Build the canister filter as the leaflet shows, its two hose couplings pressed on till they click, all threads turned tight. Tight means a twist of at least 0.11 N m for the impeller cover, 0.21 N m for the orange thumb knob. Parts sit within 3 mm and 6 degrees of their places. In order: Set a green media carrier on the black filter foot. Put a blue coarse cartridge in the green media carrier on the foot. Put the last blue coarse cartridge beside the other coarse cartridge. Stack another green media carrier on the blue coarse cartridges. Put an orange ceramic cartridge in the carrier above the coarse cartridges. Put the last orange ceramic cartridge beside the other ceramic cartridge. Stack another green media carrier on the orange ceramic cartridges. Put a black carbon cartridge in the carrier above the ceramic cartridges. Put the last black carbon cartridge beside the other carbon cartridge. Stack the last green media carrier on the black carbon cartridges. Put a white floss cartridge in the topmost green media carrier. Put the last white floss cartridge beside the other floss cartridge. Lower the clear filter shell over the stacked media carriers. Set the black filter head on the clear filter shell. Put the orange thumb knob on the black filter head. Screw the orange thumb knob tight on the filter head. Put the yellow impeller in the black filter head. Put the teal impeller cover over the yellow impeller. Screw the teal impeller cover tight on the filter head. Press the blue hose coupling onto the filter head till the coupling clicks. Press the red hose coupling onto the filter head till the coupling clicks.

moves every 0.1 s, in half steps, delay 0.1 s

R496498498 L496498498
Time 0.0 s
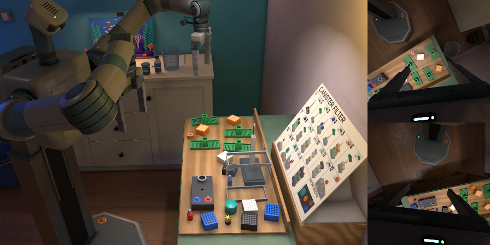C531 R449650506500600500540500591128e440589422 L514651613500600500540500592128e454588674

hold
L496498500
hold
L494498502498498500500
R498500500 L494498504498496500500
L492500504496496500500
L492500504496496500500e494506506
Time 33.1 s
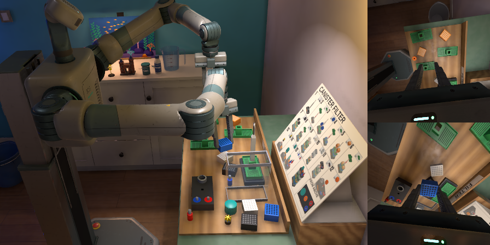C531 R532696528508597478594501535052e501624461 L522668589500600500600500498038e475594660

R600500501500544498500
R594502499500540498500
R580508498500534498500
R560514499500526498500
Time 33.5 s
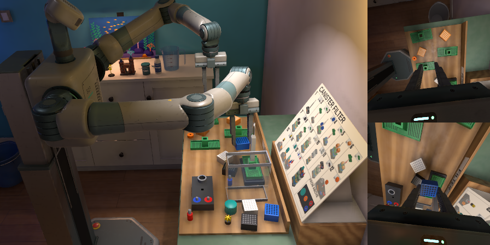C531 R549697529501597476600501509052e501625473 L522668589500600500600500498038e475594660

R540520498502518498500
R520520497
R508518496
R502510498500500498500
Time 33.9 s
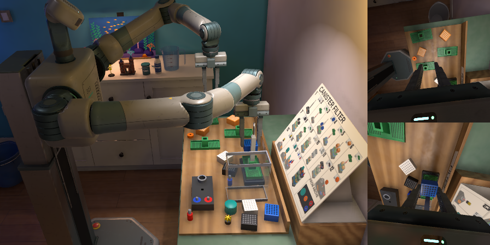C531 R556700529499597476600501498052e501628480 L522668589500600500600500498038e475594660

R498504498
R498500498500500498500
hold
hold
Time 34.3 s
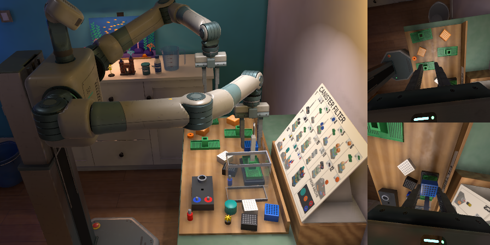C531 R556701529499597476600500498052e501629481 L522668589500600500600500498038e475594660

hold
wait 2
R496498494
hold
hold
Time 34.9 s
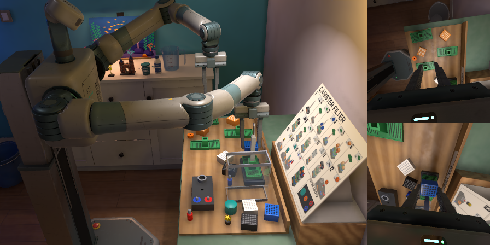C531 R556701529500597476600500498052e501629480 L522668589500600500600500498038e475594660

hold
hold
R498506494
R497514490498500500500
R497526488
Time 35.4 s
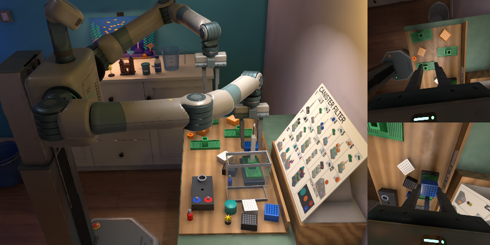C531 R556701529500597476600500498052e501629480 L522668589500600500600500498038e475594660

R497534490
R498536492
R498534494
R498528494
